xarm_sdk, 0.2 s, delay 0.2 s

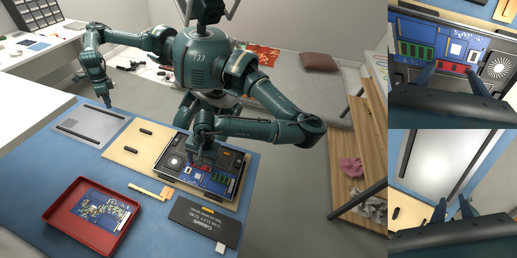R 400 -238 92, 1 0 -100, -51 -86 -1, 30. L 363 265 37, 0 0 -100, 26 -97 0, 79. Base. Camera 688 481 637, -54 -42 -73, -62 78 0
right.set_servo_cartesian([400.2, -237.9, 91.6, -179.5, -0.5, -30.8])
right.set_gripper_position(232)
left.set_servo_cartesian([363.1, 264.8, 36.8, 180.0, 0.2, 15.1])
left.set_gripper_position(608)
base.move(0.0, 0.0, 0.0)

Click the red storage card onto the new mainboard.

right.set_servo_cartesian([401.0, -237.5, 91.3, -179.6, -0.4, -30.8])
left.set_servo_cartesian([363.1, 264.8, 34.0, 180.0, 0.2, 15.1])
left.set_gripper_position(727)
base.move(0.0, -0.1, 0.0)
